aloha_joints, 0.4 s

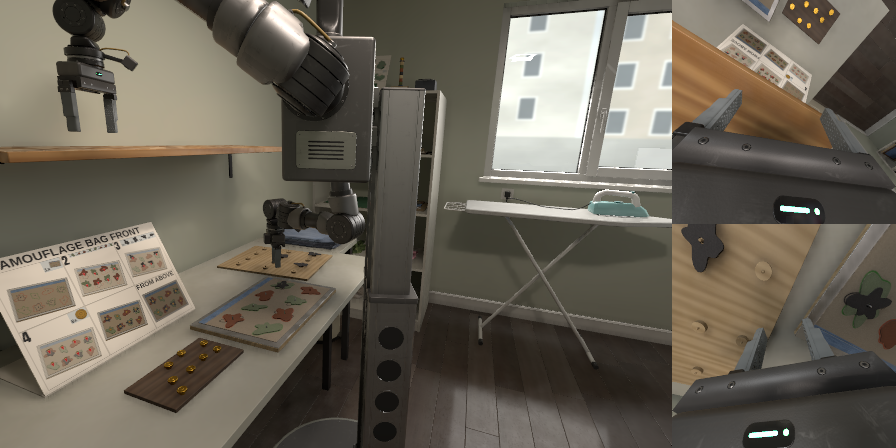R joints -16 -7 29 116 14 -99 -65, 254 -398 65, 1 1 -100, -36 93 0, 51. L joints 125 8 -112 84 -78 36 163, 550 99 540, 0 0 -100, 0 100 0, 110. Torso joints 879. Base. Camera 14 881 524, 1 -97 -23, -100 -2 2
[2.184, 0.143, -1.963, 1.463, -1.353, 0.634, 2.839, 1.00, -0.273, -0.119, 0.508, 2.029, 0.242, -1.736, -1.126, 0.46, 0.879, 0.000, 0.000, 0.000]

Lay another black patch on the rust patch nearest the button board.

[2.184, 0.144, -1.963, 1.464, -1.353, 0.634, 2.839, 1.00, -0.222, -0.130, 0.808, 1.979, 0.424, -1.746, -1.054, 0.46, 0.879, 0.000, 0.000, 0.000]
